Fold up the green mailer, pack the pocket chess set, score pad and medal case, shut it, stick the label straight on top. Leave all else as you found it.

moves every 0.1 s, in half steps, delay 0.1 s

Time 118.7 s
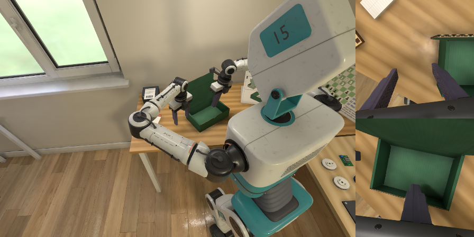C547 R536689450479598500580517557000e624625453 L482695428495600504574501568076e451621361

R577494548497504487513 L394502480505472507500e475494447
R579494549501500489500 L390500483505474507503
R578492549503500490506 L388502482505474507500
R578492549503500490500 L390500483504474509500
R578492549501500489505 L393502482504474509500
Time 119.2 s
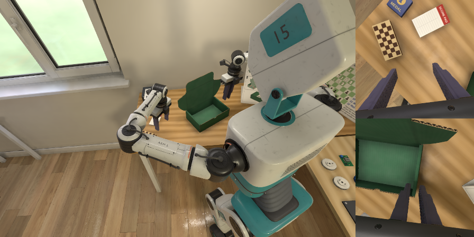C547 R559686465490600499584509553019e640624451 L450695422486599507551501586079e443622344

R578494549501500489500e539490490 L404510485505476507500
R577492548501500489506e537488489 L420520489504480506500
R578492549501500489500e535490489 L446532495502488505500
R573494546501502489500e530498490 L470542501
R544496529e516500495 L483550503
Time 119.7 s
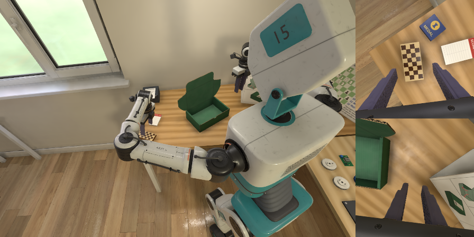C547 R579684477498600499585502553030e648622449 L432700420481598508538500592079e442624340

R513498509501500498500 L489548504
L495532502
hold
R500502500
hold
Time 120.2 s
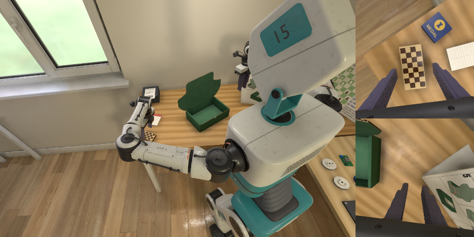C547 R582684479500600500585500552030e651622448 L430708420481598508538500592079e442628341

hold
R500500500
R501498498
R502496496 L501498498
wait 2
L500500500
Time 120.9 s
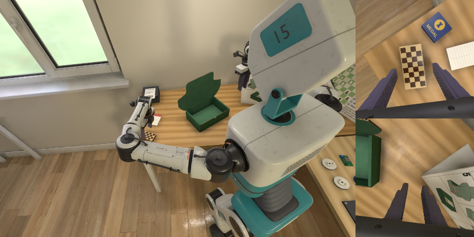C547 R582684478500600500585500552030e651622448 L430708420481598508538500592079e442628341

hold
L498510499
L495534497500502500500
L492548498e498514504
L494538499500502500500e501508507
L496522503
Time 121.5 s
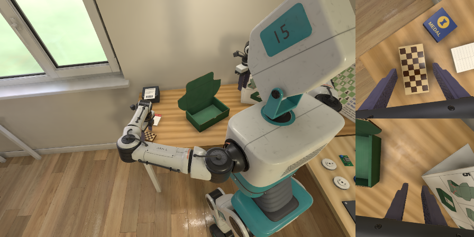C547 R582683478500600500585500552030e651622448 L429715419481598508539501592079e442630341

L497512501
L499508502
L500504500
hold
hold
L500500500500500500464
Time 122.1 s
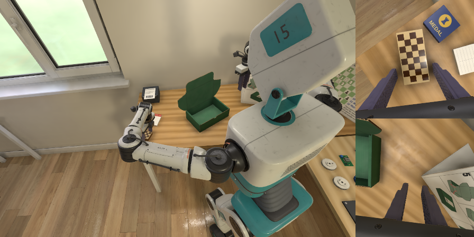C547 R582684478500600500585500552030e651622448 L428718420481598508540500592079e442631342

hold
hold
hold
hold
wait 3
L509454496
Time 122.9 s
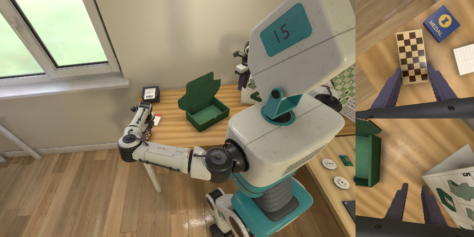C547 R582684478500600500585500552030e651622448 L428718420481598508540500592054e442631342

L519410494
L526396493
L537412494e500460487
L560442501500506500500
L586470508498514499500
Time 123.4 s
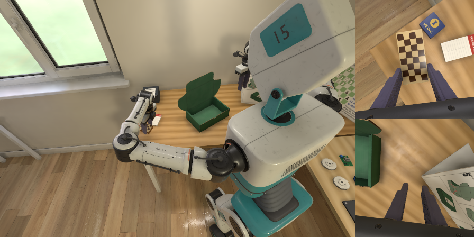C547 R582684478500600500585500552030e651623448 L438696418481598509541500591054e442622338

L600490510498516499500
L606498511500516500500
L608500512501516498500
L610500513501516498500e516490544
L610500513499516497500e521484551
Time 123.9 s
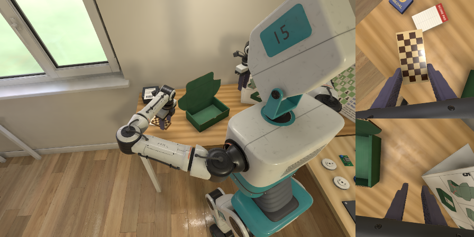C547 R582683478500600500585500552030e651622448 L464694421482598511553500585054e444621345

L608498512500518500500
L608500512500518500500
L608500512501516498500
L606500516499516497500
L603500523500516500500e550494570
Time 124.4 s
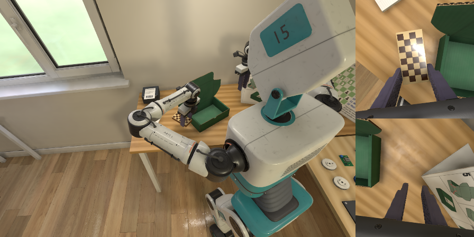C547 R582684478500600500585500552030e651622448 L494694425484598514566500575054e451619360

L595500539500516500500e555492568
L587500555501516498500
L579498569501516498500
L575498578503516499500
L573500582503516499500
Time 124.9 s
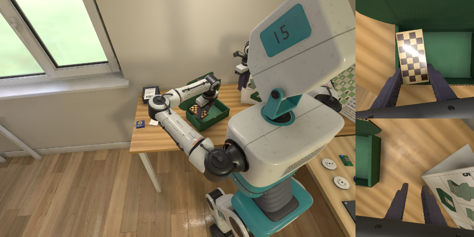C547 R582684478500600500585500552030e651622448 L518694439487598515577501564054e468619379

L570502583503516499500e583506553
L564510577502516501500
L552524566502514501500
L525558548
L499588529
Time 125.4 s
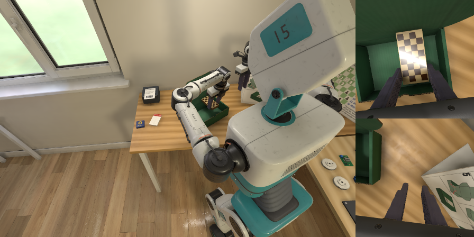C547 R582684478500600500585500552030e651622448 L536701459489598516585501553054e492625394

L490584515
L491560509503500499500e502530501
L494534504e500512500
R500500500 L497516501
L498510499
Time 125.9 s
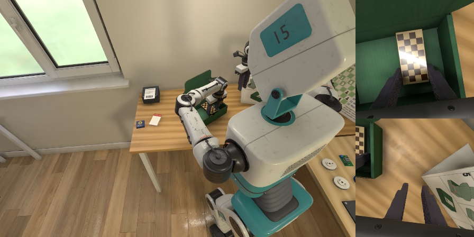C547 R582684478500600500585500552030e651622448 L534715462489598518585500553054e493633394

L500510500500500500515
L500506500
hold
hold
hold
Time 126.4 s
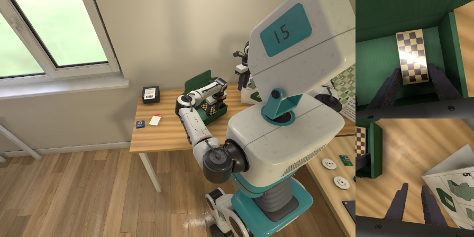C547 R582684478500600500585500552030e651622448 L534717462489598518585500553069e493634394

hold
L501492498
L505456491
L509414482
L510398480
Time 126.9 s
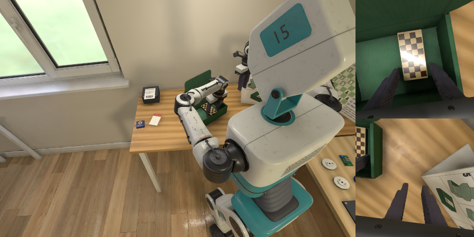C547 R582684478500600500585500552030e651622448 L535710460489598518585500553069e492632394

L503406477500502500500e481440488
L470440467502510501500e452456476
L434476458502518501503e420480459
L413498451502522501500
L406504450504524500505
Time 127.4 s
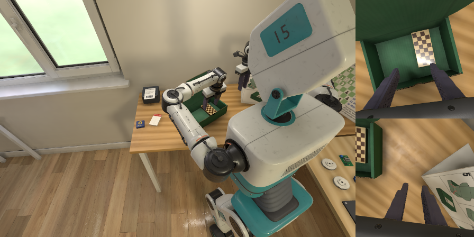C547 R582684478500600500585500552030e651622448 L524693450491597522590499543072e475620385

L405506449504524500500
L405506454504524502500e417502420
L404506463504524502500e431502420
L402504477504524502503e440508420
L396502492502524501500e453512429
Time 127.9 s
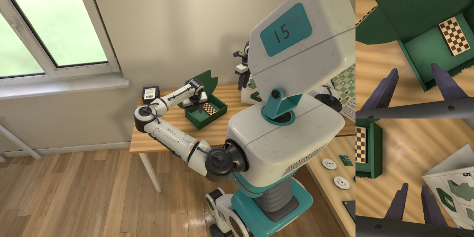C547 R582684478500600500585500552030e651622448 L500694440496596528597498523077e455621367

L395502503504524502500e463514436
L394502509504522500500e472512445
L394502511504522500503
L394502511505524503500
L394502511505524503500
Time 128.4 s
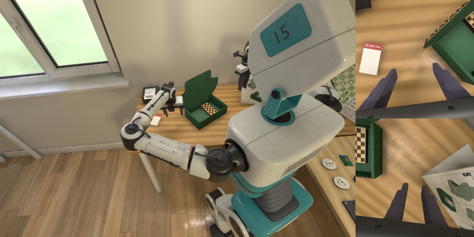C547 R582684478500600500585500552030e651622448 L471695441502595532600497500080e445624350

L394502511505524503500
L395502512505524503504
L400504512505524503500
L408510514506524501500e503512513
L436524517504516502500
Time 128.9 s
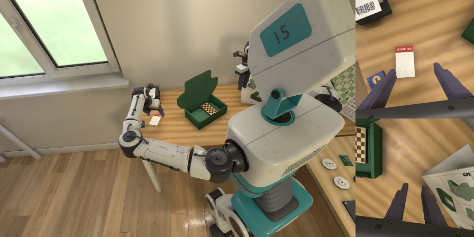C547 R582684478500600500585500552030e651622448 L440696445511593535597498475084e444630346

L466540519503508504500
L491552522
L502554523
L504536515
hold
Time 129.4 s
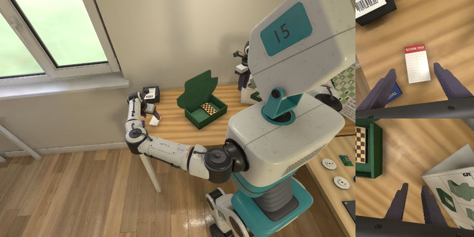C547 R582684478500600500585500552030e651622448 L436707449511593536596500471084e446635352

L500500500
hold
R493502501 L502504501
R455510500500498500500 L509522509500498500500
R413520499500496500500 L518540518
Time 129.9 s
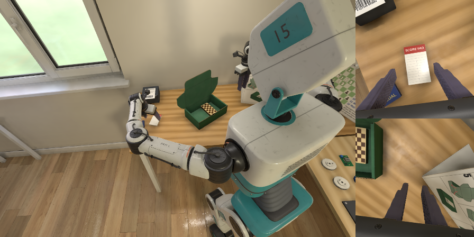C547 R578684478500600500585500553030e647622449 L437710450510593536596500472084e447637354

R394526498500494500500 L513540518
R394526498500494500503 L507530513
R395524499502494501500 L504516506
R402528500502496501500e408506500 L501510503500500500462
R428542500502498501500 Le501496503
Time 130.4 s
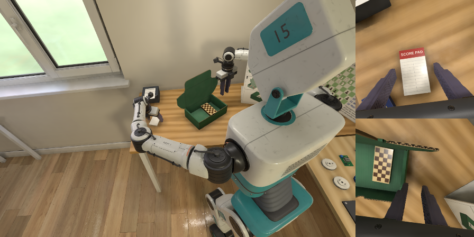C547 R552691478500600499582500557030e626625453 L439717453510593536596500472084e449640357

R460556500502498501500
R484568501
R496570503
R500544500
R500514500
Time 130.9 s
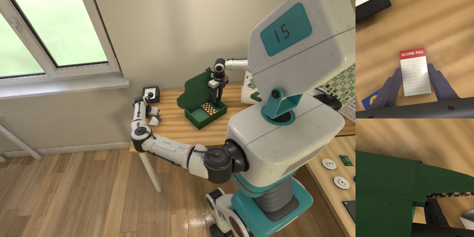C547 R545707478501600500582500558033e614632452 L439717454510593536596500472057e449639357

hold
R502500501500500500467
hold
hold
hold
hold
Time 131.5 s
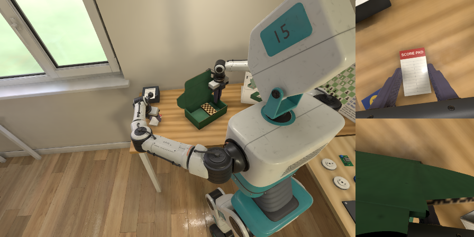C547 R545707478500600500582500558009e615633452 L439717453510593536596500472057e449640357

hold
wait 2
R501500489500502500500 L495458484
R505500478500506500500 L492416467
R507500472500508500500 L496400460
R508500475500508500500 L509416460499498497500e478458451
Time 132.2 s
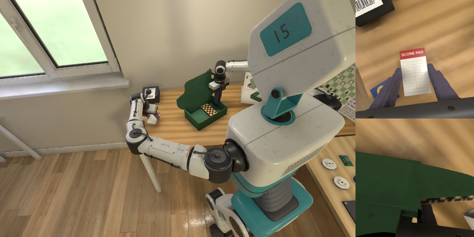C547 R545707474500600500584500555008e617633452 L438703448510593536596501473057e445633349

R508500475500506500500 L539444459499488497500e481466448
R508498475500506500500 L569470456498478499500e484476447
R508500475500508500500 L587486457500474500500e489482456
R505500476500508500500 L594494456498474499500e493486470
R503500486 L597498455499474497500e497490480
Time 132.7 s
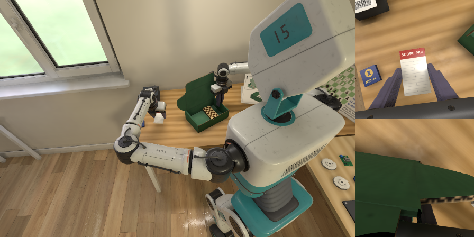C547 R547707468500600500587500549008e620632453 L454694437503593538599501489057e442627338

R502500496500500500519 L596498457499472497500e499490493
L596500466498472499500e504492515
R500492500 L596498479498474499500e510488539
R500454500e500474500 L588498499499474497500
R500412500500496500500e500452500 L583498517501476498500
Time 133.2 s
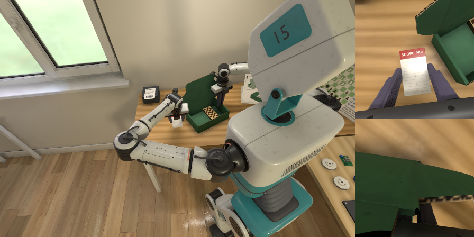C547 R548703467500600500588500548023e621630453 L482694429493593537598500517057e443623343

R506410496500478500500e507456499 L581500530500478500500
R513432491498460499500e514472498 L581502539500478500500
R516442490497448501500e514474498 L581500543501476498500
R516444490497442501500 L580498541501476498500
R518446491500440500500 L581498539500478500500
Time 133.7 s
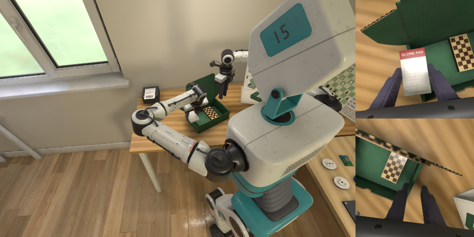C547 R550685465500600499568501574027e624622452 L502694438486593535593500537057e453622364

R517450493500440500503 L576500536500480500500
R514452498498442499500 L546500523501486498500
R511456505498442499500 L514498507
R505458516498440499500
R502460528500440500500e488478496
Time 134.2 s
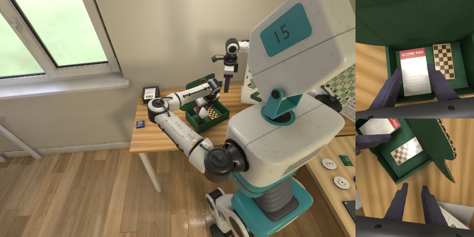C547 R554672465500600498517502598030e627618452 L515694444482593533587500548057e466622379

R498464539500442500500
R494470548500442500503 L500500500
R485480551500450500500
R481488551500458500506
R477496551500466500500
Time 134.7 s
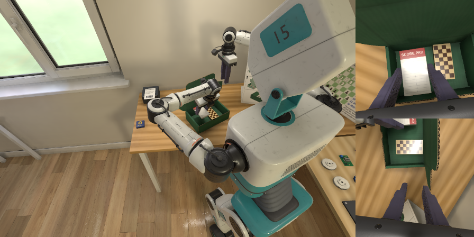C547 R552663478501600497463503593039e618614451 L515694444483593533588499548057e466622379

R473500549502474501500
R483502529502486501500
R495502511
hold
hold
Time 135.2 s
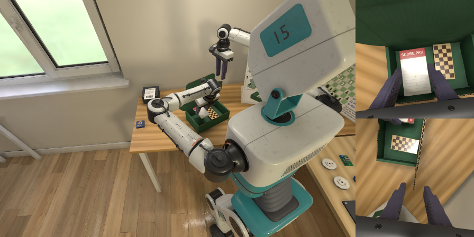C547 R548663485501600497452503588039e610614450 L515694444483593533588499548057e466622379

L496546507
L495590515
L495596515502502501500e510544512
L496574512
L497546505
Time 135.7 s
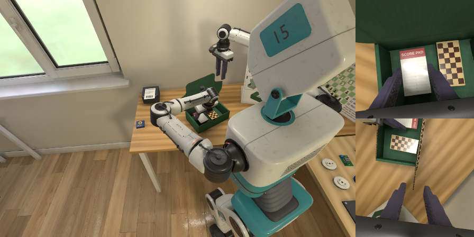C547 R548663485501600498452503588039e610614450 L514712447482593533588500548057e468632381

L499524502500500500500
L500512500
L500510500500500500515
hold
hold
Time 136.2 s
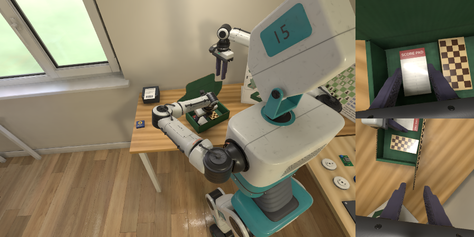C547 R548663485501600498452503588039e611614450 L514716447482593533588500548057e468634381

L500500500
hold
hold
L501492498
L505454491
L508414484
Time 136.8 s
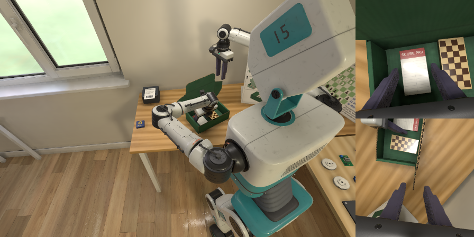C547 R548663485501600498452503588039e610614450 L514712446482593533588500548072e467632380

L511398479e493440492
L500406478
L463438481500504500500
L423476484502508501500
L402496486504510502500
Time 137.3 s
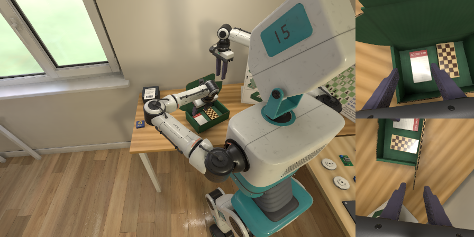C547 R548663485501600498452503588039e610614450 L507692441483592535589499545072e459622372

L395502485504510502503
R500500500 L394504484504510502500e445502414
L394504484505510503500
L394502484505510503500
L394504484505510503500
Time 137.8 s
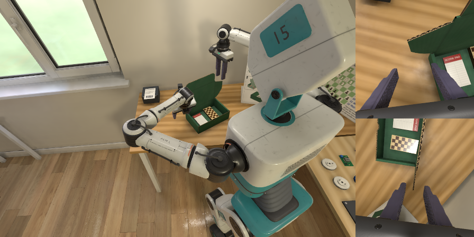C547 R548663485501600498452503588039e610614450 L481693437485590540593499536075e447623353

L394504489505510503500
L393502491504510502500e482508433
L393502495504510502503e489500443
L394504502505510503500
L392502506505510503500
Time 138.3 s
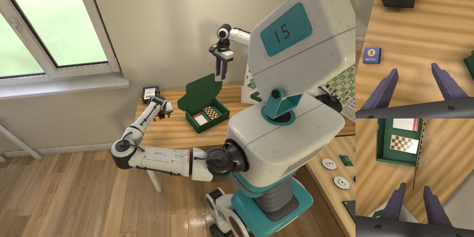C547 R548663485501600498452503588039e610614450 L448694435489588546597499526075e440626331

L392500506505510503505
L393502504505510503500
L396504506505510503500
L409512508505508503500
L427520512505506503500
